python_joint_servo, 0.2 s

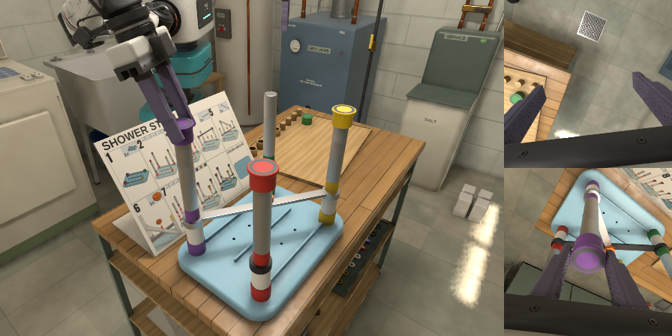R joints 54 101 -32 57 96 -97 -36, 297 -754 349, 33 -2 -94, 6 100 0, 48. L joints -30 130 41 104 124 -86 36, 420 308 340, 0 0 -100, 0 100 0, 128. Torso joints 393. Base. Camera 504 -1269 618, -12 82 -55, 99 15 0
right.servo_j([0.934, 1.770, -0.554, 0.992, 1.669, -1.693, -0.627])
right.gripper.move(0.048)
left.servo_j([-0.526, 2.263, 0.715, 1.807, 2.156, -1.497, 0.631])
left.gripper.move(0.128)
torso.move(0.393)
base.move(0.000, 0.000, 0.000)

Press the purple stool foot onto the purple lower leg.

right.servo_j([0.969, 1.792, -0.657, 1.017, 1.720, -1.641, -0.626])
right.gripper.move(0.038)
